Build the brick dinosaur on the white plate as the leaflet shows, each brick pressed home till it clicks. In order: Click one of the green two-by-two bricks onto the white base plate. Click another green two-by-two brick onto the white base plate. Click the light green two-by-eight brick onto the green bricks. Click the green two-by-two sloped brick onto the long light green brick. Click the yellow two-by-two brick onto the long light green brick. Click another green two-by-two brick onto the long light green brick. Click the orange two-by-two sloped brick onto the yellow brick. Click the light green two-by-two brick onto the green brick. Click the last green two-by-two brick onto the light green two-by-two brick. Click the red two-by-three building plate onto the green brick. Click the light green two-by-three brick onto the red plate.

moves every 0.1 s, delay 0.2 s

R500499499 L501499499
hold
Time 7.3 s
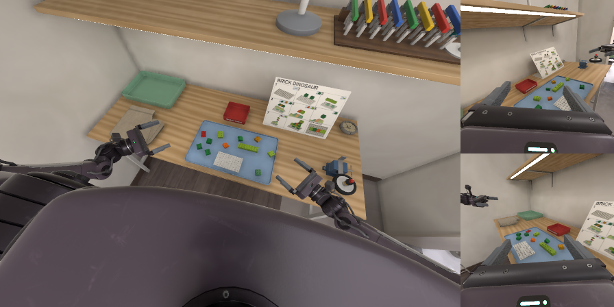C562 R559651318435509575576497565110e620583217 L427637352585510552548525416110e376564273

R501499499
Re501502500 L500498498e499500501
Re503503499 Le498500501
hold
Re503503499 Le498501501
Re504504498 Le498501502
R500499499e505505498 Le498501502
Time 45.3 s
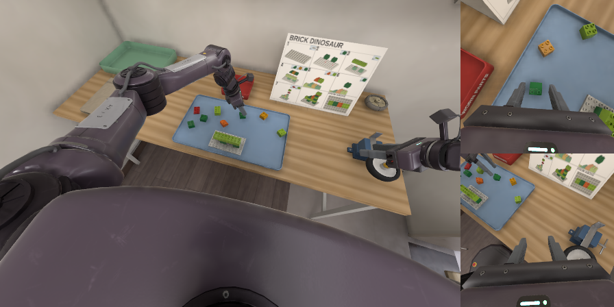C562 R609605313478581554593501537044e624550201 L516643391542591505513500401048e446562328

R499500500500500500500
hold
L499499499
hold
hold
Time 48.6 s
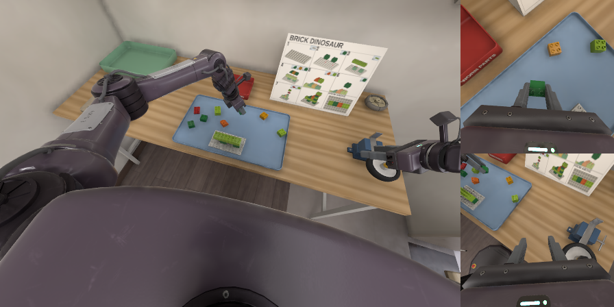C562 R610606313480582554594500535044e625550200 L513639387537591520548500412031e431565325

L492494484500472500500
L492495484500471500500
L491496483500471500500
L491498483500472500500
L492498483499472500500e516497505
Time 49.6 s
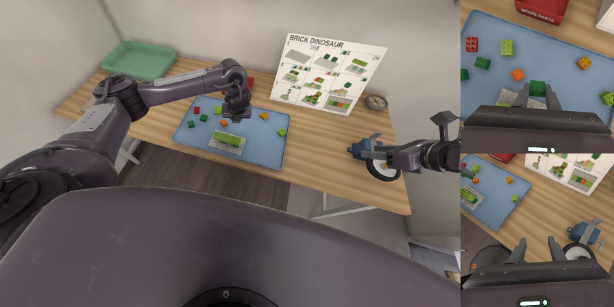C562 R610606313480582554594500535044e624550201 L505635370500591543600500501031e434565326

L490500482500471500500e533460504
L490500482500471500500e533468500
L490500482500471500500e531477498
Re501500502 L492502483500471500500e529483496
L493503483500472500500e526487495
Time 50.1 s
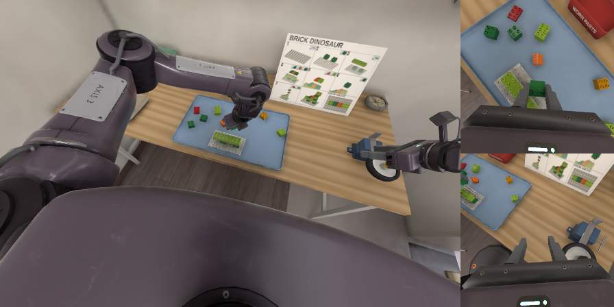C562 R610607313480582554594500535044e624550201 L501635360478591536585500553031e449544330

L494502485500473500500e522492495
L495502487500475500500e517495496
L495503489499480500500e515496496
L497503492500486499500e513494496
L498503495500491499500e509496497
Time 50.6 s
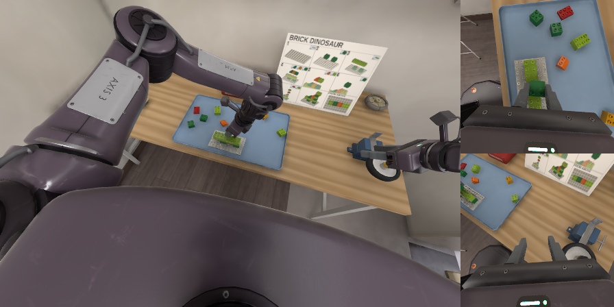C562 R610606313480582554594500535044e624549201 L497637352462590520547500588031e461537327

L498503496500495500500e507499498
L498502498500498500500e507499498
L499501499e505497498
hold
hold
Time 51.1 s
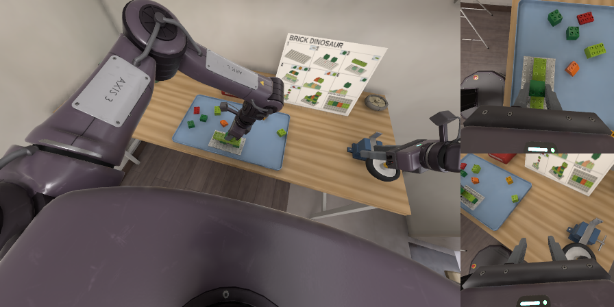C562 R610606313480582554594500535044e624549201 L497638350460590514532500595031e466534326

hold
L494500501
L489501504e497495500
L487502505e496494500
L488502504e497496500
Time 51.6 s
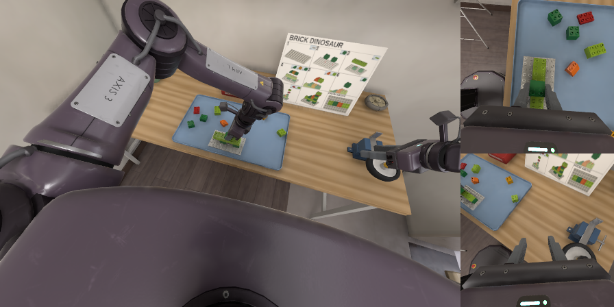C562 R610606313480582554594500535044e624549201 L496639350460591514533500595031e465534326

L492504502e499500500
L496506500
L497505499
L496502499
L497503500
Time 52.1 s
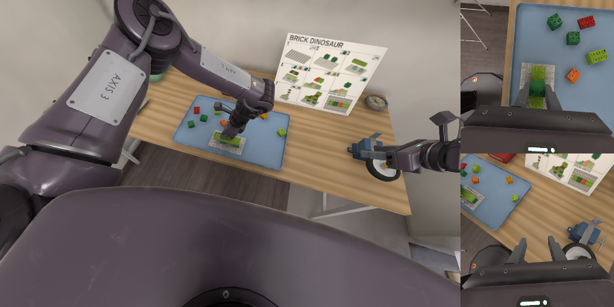C562 R610606313480582554594500535044e624549201 L492641352460591514533500595031e464532326

L498503502
L498505501500500499500
L498507499
L498511498
L498513498
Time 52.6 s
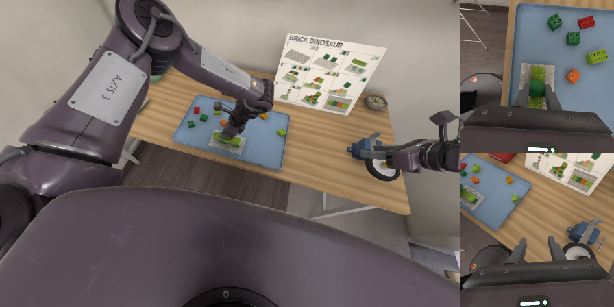C562 R610606313480582554594500535044e624549201 L491641353460591514532500595031e464532327

L498511498499500499500
hold
hold
L499505499
L499500499500500500513
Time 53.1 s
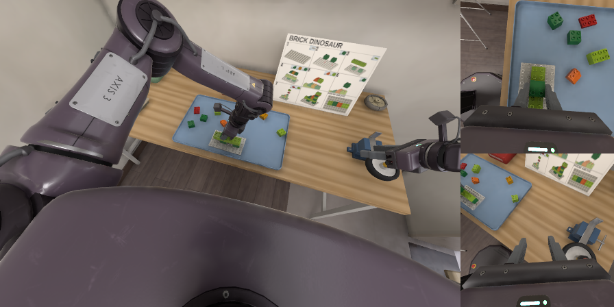C562 R610606313480582554594500535044e624549202 L491642353460591514532500595031e464533327

L499499499
hold
hold
hold
hold
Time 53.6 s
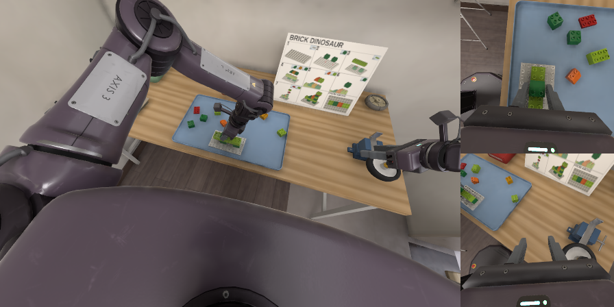C562 R610606313480582554594500535044e624549201 L491642352460591514532500595043e463533326

R497499500500499500504 L498498499
R492502506501497500500 L498488499
R486506514501496500500 L497476500500501500500
R477511524501495500500 L492463501500507500500e491470495
R470515532501494500500 L486455501500514501500e487455489
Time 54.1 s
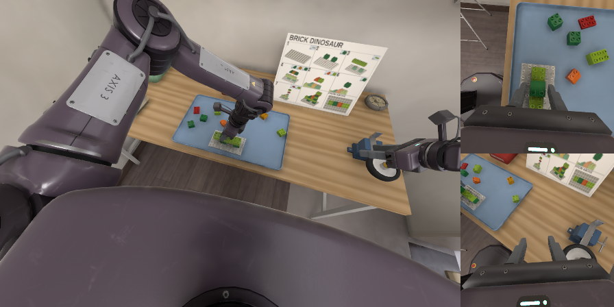C562 R609606314478581554593500537044e625549202 L491640352460591514532500595044e463531326

R467516536501494500500 L479457502501520502500e480455487
R466516537501495500500 L475464502501525502500e471463487
R465516536501495500500 L473470503501528502500e463471488
R466515536501495500500 L471476503501528502500e456479489
R467516537501496500500 L470480503502528501500
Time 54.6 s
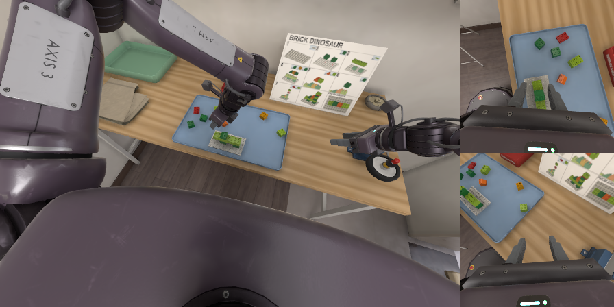C562 R594615331472581552589500546048e629544223 L483619353464590526559500581044e451511321

R467516537501496500500 L470483502502528501500e445492486
R467516537502496501500 L470486502502528501500e434508486
R467516537502496501500 L469488502502528501500e425524483
R466516537501496500500 L469490502502528501500e425528473
R467515536501495500500 L469492501503527501500
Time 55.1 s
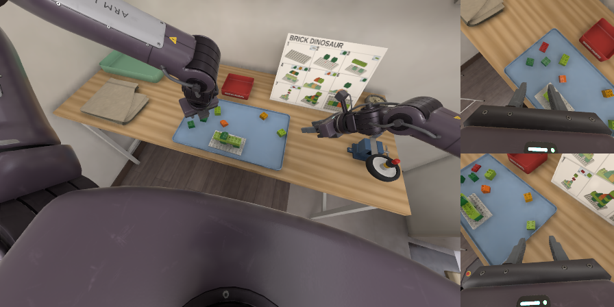C562 R576625352467580551584500554048e626544250 L468608355482588544592500539044e421505313

R469515534501495500500 L471494500503527500500
R470514533501496500500 L474495499502526500500
R471514531501496500500 L477496499502525500500
R473514530501496501500 L479498499502525500500
R475513530501496501500 L480500499502525500500
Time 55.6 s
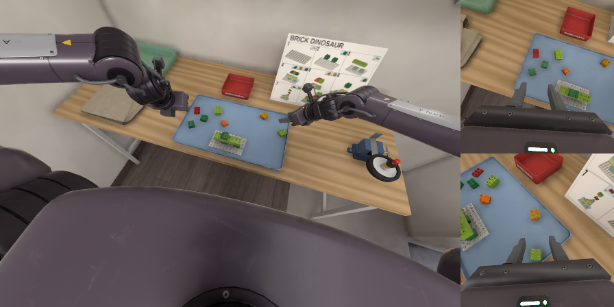C562 R559634372462579548579500561048e614549274 L453604356506585552599500488044e383525290

R476513529501496500500 L479501499502526499500e489550461
R479511524501496500500 L479502498502527499500e495526469
R485507516501496501500 L482503497502525500500e497509480
R492503509 L489501497503521499500e499500491
R497502503501499500500 L494502497502515499500
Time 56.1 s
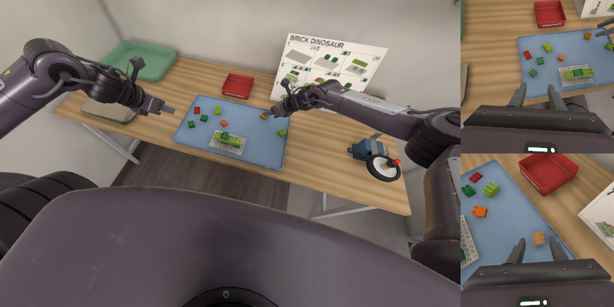C562 R545641388458578546574500568048e596556289 L441604356532583545582499443044e373556267

R500500500 L497503498501508500500
L498503499
L500502498
R500499499 L500500498500500500500
hold
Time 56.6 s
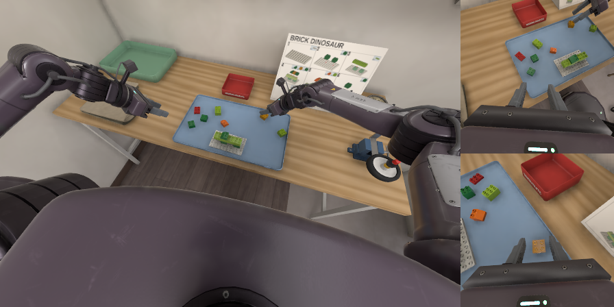C562 R542643391456578545572500569048e592557292 L437606355543582539566500425044e372556263

L501499499
hold
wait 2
R503499498 L502499499
hold
R502499498 L502499499
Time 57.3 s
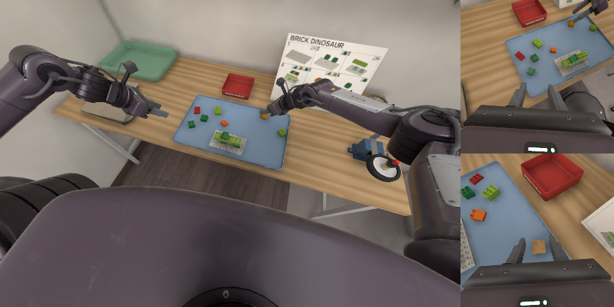C562 R542643391456578545572500569048e592557292 L437606355543582538566500425044e372556263

hold
hold
hold
R500509499
R500519499 L501498498
R500521498
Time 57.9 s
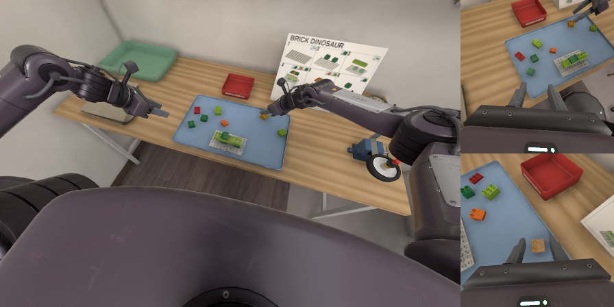C562 R543643391456578545572500569048e593557292 L437606355543582538566500425044e372556263

R500515499500500500460
R500509498500500500460
R501503498500501500460
R501500498500501500460
hold
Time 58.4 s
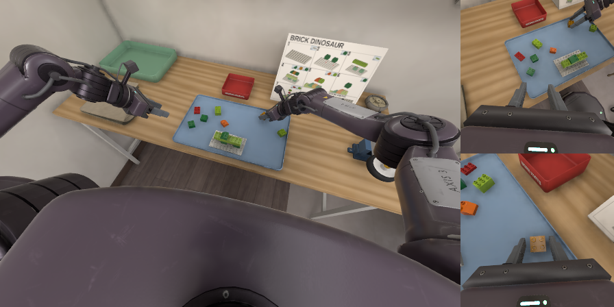C562 R542652391456578545572500570042e589562292 L437606355543582538567500425044e372556263

hold
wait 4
R500490498
R499479496500499500500
R492467489501496500500
R483463479500493500500
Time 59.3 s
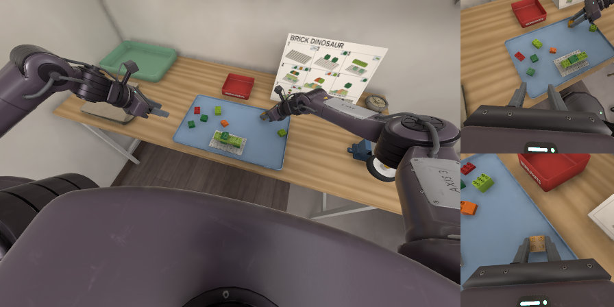C562 R542651391457578545572500569030e590562292 L437606355543582538566500425044e372556263

R475469469500491500500
R469480462500489501500
R466488459500488501500e508489497
R466492460500488500500
R466497459499488500500
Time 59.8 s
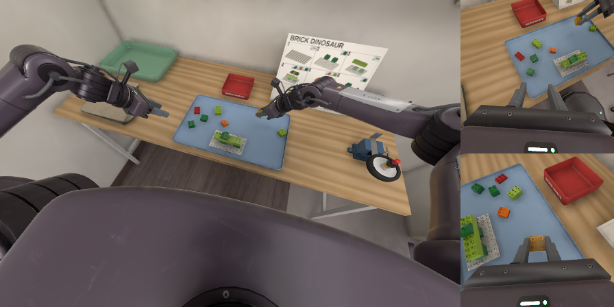C562 R532635378451578540563500578030e599552288 L437606355543582538566500425044e372556263

R466500458499488500500
R469502461500489500500
R473503466500490501500
R479505473500491501500
R485506480500492500500
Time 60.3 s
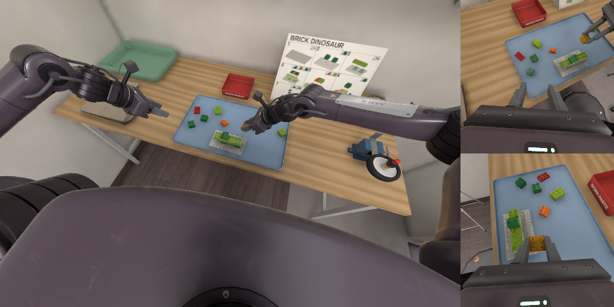C562 R513634357444578528544500590030e601549287 L437606355543582538566500425044e372556264

R491506488500495500500
R496505493500497500500
R499503496
R500501498
hold
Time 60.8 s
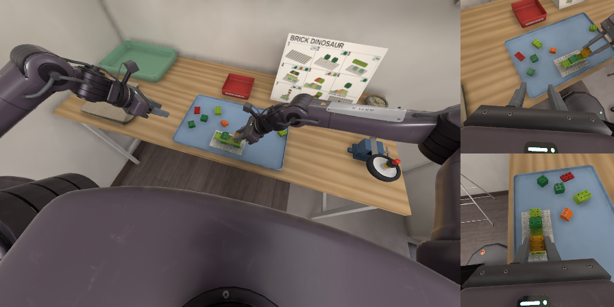C562 R505637347441578521533500595030e599551288 L437606355543582538566500425044e372556264

hold
hold
R495499501
R489500503
R487501504
R489502503
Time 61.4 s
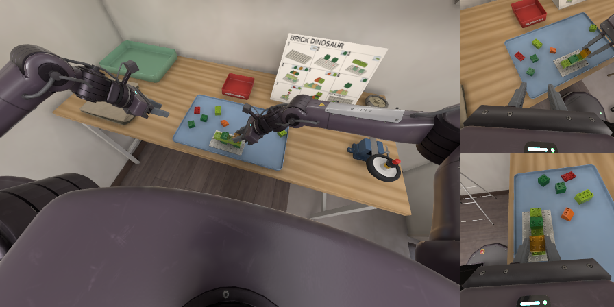C562 R504637348440578520532500595030e598551289 L437606355543582538566500425044e372556264

R494504501500500500500
R497506500
R499505499
R499502498
R499502499
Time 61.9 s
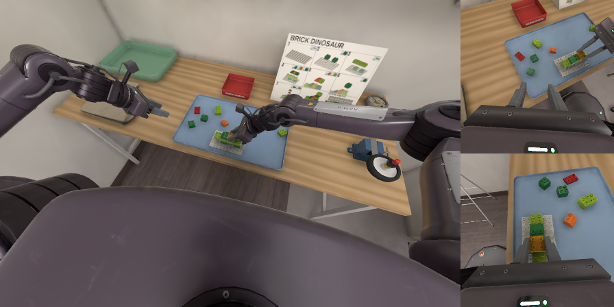C562 R499640349440578520532500595031e594553292 L438606355543582538567500425044e373556264

R500502500
R500504500
R501507499
R501511498500500499500
R501514498
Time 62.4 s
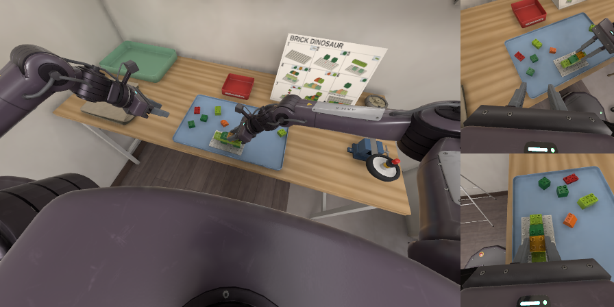C562 R499640350440578520532500595030e593553292 L437606356543582539566500425044e372556264

hold
hold
hold
R501506498
R501501499499500499514
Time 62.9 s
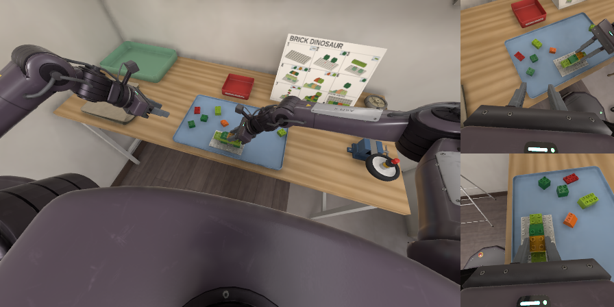C562 R499641351440577521532500595030e593554293 L437606356543582539566500425044e372556265

R501499499
hold
hold
hold
hold
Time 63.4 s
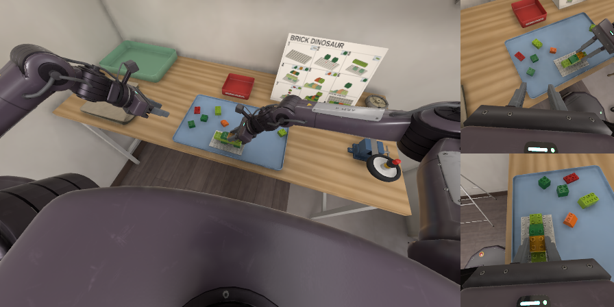C562 R499640350440578520532500595032e594553292 L437606355543582538566500425044e372556264

R500498498 L501500499500501500504
R501489498 L503505502500504500500
R504478498 L505512506500507500500
R511466496501502500500 L509523512500509500500
R520459493500504500500 L513532517500510500500
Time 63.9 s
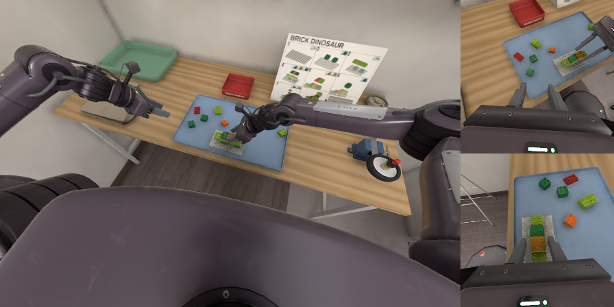C562 R499637349441578520532500595044e594552292 L438608357544582537563500423044e372555265

R530460490500507500500e526476480 L516536520500511500500
R537465487500509500500 L516538521501510500500e514482545
R542472485499510499500 L515538521501510500500e518493545
R545476484499510499500 L515537520500510500500e522501544
R546480484500510500500 L514533518501509500500e523502539
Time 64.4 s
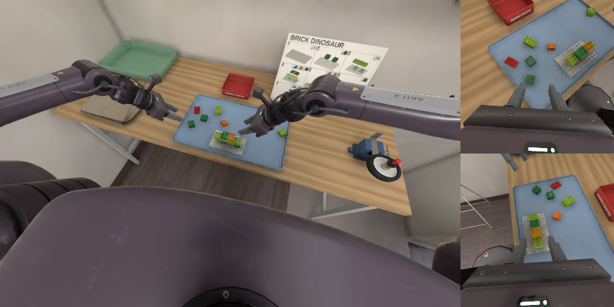C562 R514617345444578527543500590044e607541282 L445626367551582527547500412048e376544282

R547484483500510500500 L511526515501508500500
R549487482499510499500 L508517509501507500500
R549488482499510499500 L505510505500505500500
R549490483499510499500 L502505502500503500500
R550491483499510499500
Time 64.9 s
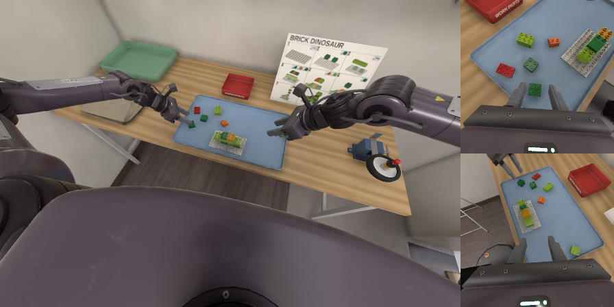C562 R539609336451579537560500580044e623537259 L451641376554582519533500405048e386545300

R550493483499510499500 L500500499
R550494482499510499500
R550495482500510500500
R550495483500510500500
R550497482499510499500
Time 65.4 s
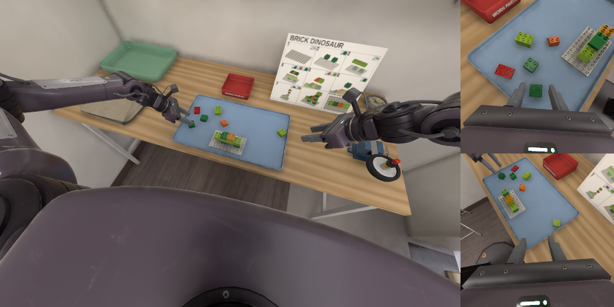C562 R567604327460580545575500567044e630540233 L451643376555582518531500405048e388546302

R550498482499510499500
R550499483499511499500
R550501483499512499500
R545503484499512499500e492511478
R539504486499511500500
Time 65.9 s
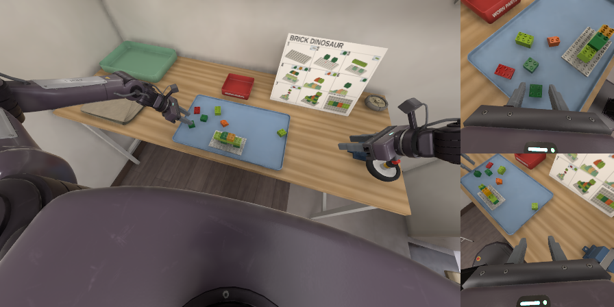C562 R595603318471581551586500550044e628546211 L451643377555582518531500405048e388546302

R528504490499509500500
R517506493499506499500
R508504497500503499500
R502502498
hold
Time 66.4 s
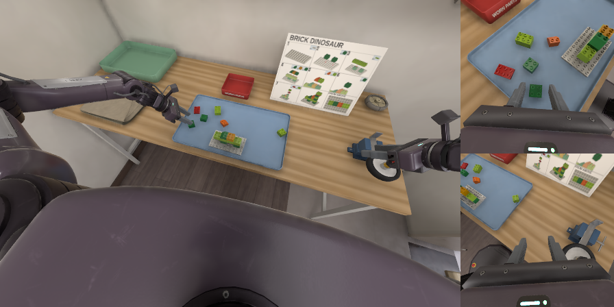C562 R611606313480582554593500536044e625550201 L451642377555582518531500405048e388546303

hold
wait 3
R499499500 L498500499
hold
hold
R499500499
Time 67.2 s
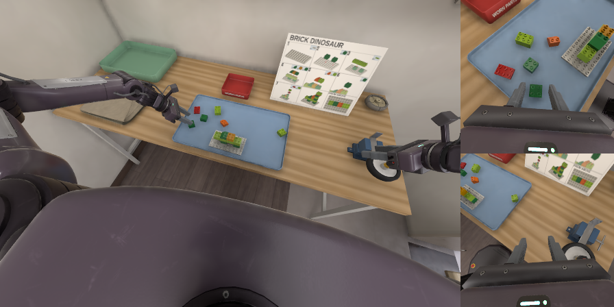C562 R611606313480582554594500535044e625550201 L451642377555582518531500405048e388546302

hold
L500501499
L501509500
L501518501
L500520501
L500516500500500500460
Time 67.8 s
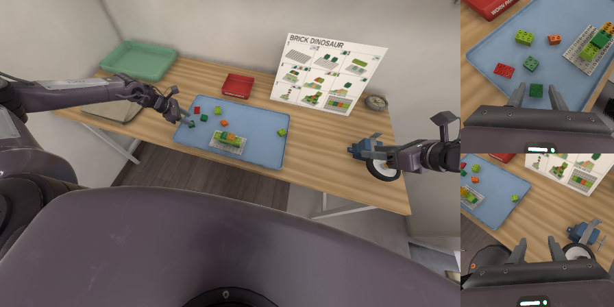C562 R611606313480582554594500535044e625550201 L451645377555582518531500405048e388546303

L500509499500500500460
L500503499500500500460
hold
L499499499501500500460
L499499499501500500469
